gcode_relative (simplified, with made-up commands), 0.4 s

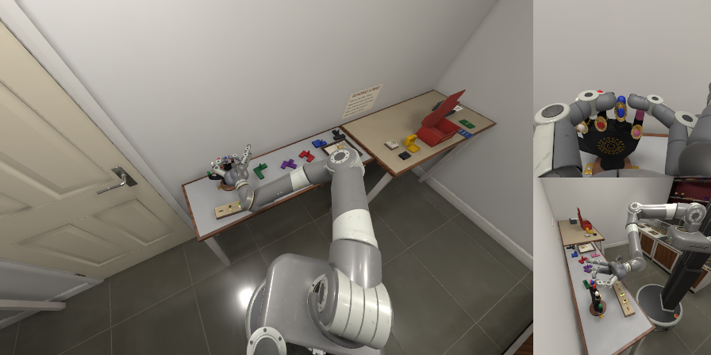R 585 495 238, 76 65 0, 65 -76 -2, 15, tips 0 -20 158, 30 123 158, 0 18 160, -30 124 158. Camera 11 171 953, 57 12 -82, 20 -98 0

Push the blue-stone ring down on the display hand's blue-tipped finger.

G91 G1 X2.4 Y1.9 Z-5.1 A0.0 B0.0 C0.0 S0.0
M100 (thumb) 0.0 3.2 -3.0
M100 (index) 0.0 -3.3 3.3
M100 (middle) 0.0 -7.5 -5.0
M100 (ring) 0.0 -5.4 5.4
